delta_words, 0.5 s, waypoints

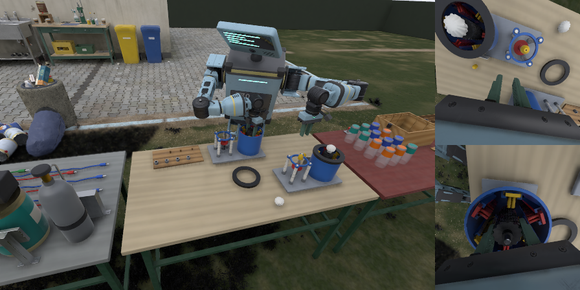R 239 682 1068, 0 100 0, 55 0 -83, 49. L 480 561 889, 0 100 0, -95 0 -33, 23. Base. Camera 833, 3 59 80, 100 -4 0

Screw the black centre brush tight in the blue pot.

R right 0 ccw 66 open 15 L right 1 down 1 away 1 B500500500
